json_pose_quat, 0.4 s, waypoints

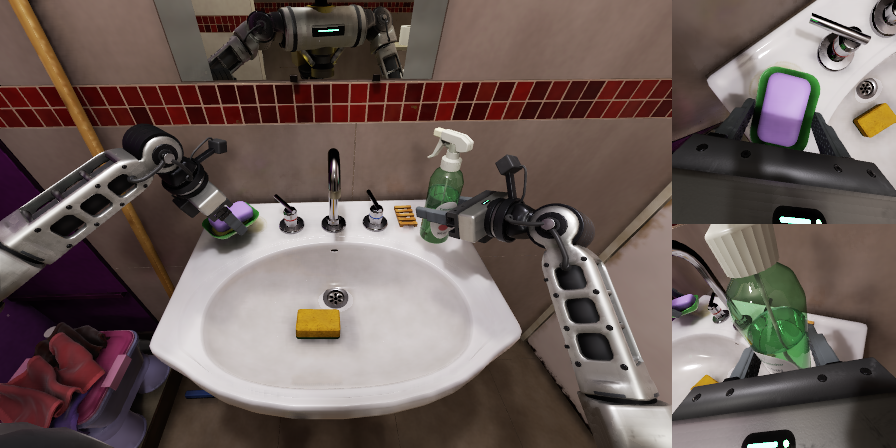R 585 -39 942, 57 72 -40, 79 -62 0, 57. L 476 373 898, 36 -10 -93, -44 -90 -8, 79. Base. Head 17 42. Camera 120 24 1277, 71 22 -67, 29 -96 0
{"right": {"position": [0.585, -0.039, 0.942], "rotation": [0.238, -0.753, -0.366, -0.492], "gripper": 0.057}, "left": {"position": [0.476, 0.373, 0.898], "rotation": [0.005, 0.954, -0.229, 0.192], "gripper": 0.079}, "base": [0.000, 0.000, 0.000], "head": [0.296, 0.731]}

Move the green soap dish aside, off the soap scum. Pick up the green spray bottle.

{"right": {"position": [0.504, 0.012, 0.944], "rotation": [0.231, -0.766, -0.418, -0.431], "gripper": 0.049}, "left": {"position": [0.408, 0.371, 0.892], "rotation": [-0.046, 0.981, 0.046, 0.185], "gripper": 0.073}}
